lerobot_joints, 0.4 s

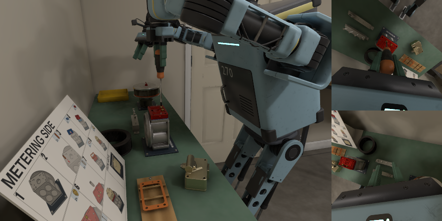R joints 125 71 -86 123 -88 72 27, 463 -275 1171, 49 28 -82, 47 -88 -2, 30. L joints 125 14 -83 97 -71 98 -75, 401 5 1174, 0 -1 -100, -34 94 -1, 29. Torso joints 477. Base. Camera 535 779 1276, -18 -92 -35, -98 20 -3
{"right_j1.pos": 124.7, "right_j2.pos": 71.2, "right_j3.pos": -86.4, "right_j4.pos": 123.4, "right_j5.pos": -88.0, "right_j6.pos": 72.3, "right_j7.pos": 27.2, "right_grip.pos": 27, "left_j1.pos": 125.4, "left_j2.pos": 14.4, "left_j3.pos": -83.2, "left_j4.pos": 97.1, "left_j5.pos": -70.6, "left_j6.pos": 98.2, "left_j7.pos": -74.7, "left_grip.pos": 26, "t1.pos": 476.8, "forward.pos": 0.0, "left.pos": 0.0, "turn_left.pos": 0.0}

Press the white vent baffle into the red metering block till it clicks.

{"right_j1.pos": 118.9, "right_j2.pos": 67.1, "right_j3.pos": -94.3, "right_j4.pos": 126.1, "right_j5.pos": -94.4, "right_j6.pos": 75.5, "right_j7.pos": 43.6, "right_grip.pos": 27, "left_j1.pos": 129.3, "left_j2.pos": 23.4, "left_j3.pos": -83.9, "left_j4.pos": 104.9, "left_j5.pos": -72.2, "left_j6.pos": 96.3, "left_j7.pos": -54.6, "left_grip.pos": 10, "t1.pos": 476.4, "forward.pos": 0.1, "left.pos": 0.0, "turn_left.pos": 0.0}
